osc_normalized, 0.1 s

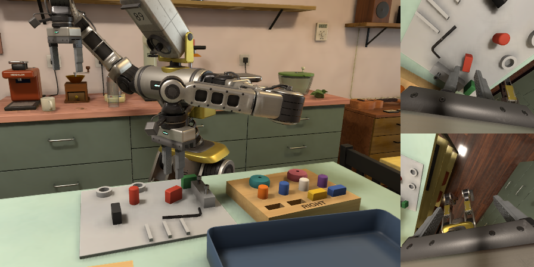R 358 -185 324, 0 0 -100, 0 -100 0, 110. L 395 272 88, 0 0 -100, -14 -99 0, 32. Base. Camera 1003 766 408, -80 -54 -27, -56 83 1

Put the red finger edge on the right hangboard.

[0.000, 0.000, 0.000, 0.000, 0.000, 0.000, -1.00, 0.001, -0.002, -0.049, 0.000, 0.000, 0.000, 0.41, 0.000, 0.000, 0.000]
